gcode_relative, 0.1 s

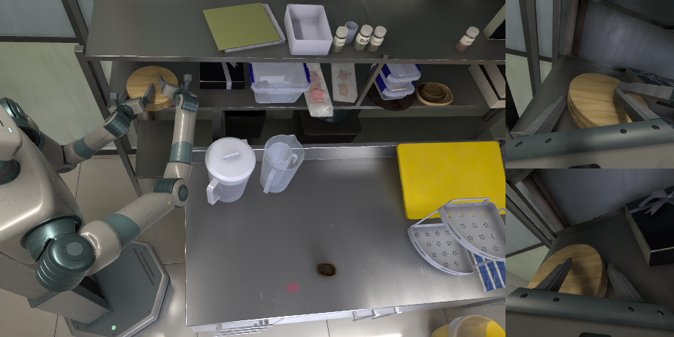R 654 378 345, 15 86 -48, 76 -42 -50, 87. L 519 408 346, 60 72 -34, 79 -48 39, 118. Camera 249 -605 1523, 35 34 -87, 82 -56 11

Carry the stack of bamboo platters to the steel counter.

T1 G91 G1 X-4.7 Y1.9 Z0.4 A0.4 B0.7 C0.3 S86.5
T2 G91 G1 X4.6 Y-2.0 Z-0.2 A-0.2 B-0.6 C-0.5 S118.0
